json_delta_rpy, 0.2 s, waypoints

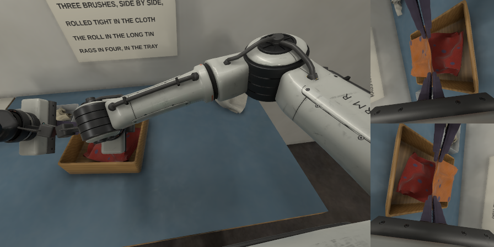R 510 120 98, 60 7 -80, 80 -12 59, 4. L 531 255 98, 55 -24 -80, -80 12 -59, 4. Base. Head -10 50. Camera 146 -13 521, 63 -11 -77, -18 -98 0

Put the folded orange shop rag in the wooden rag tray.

{"right": {"position": {"x": -15.6, "y": 1.7, "z": -13.2}, "rotation": {"roll": 0.2, "pitch": 1.2, "yaw": 0.3}}, "left": {"position": {"x": -15.2, "y": 2.2, "z": -14.0}, "rotation": {"roll": 0.0, "pitch": 1.3, "yaw": 0.0}}, "head": {"pan": -0.1, "tilt": 0.0}}
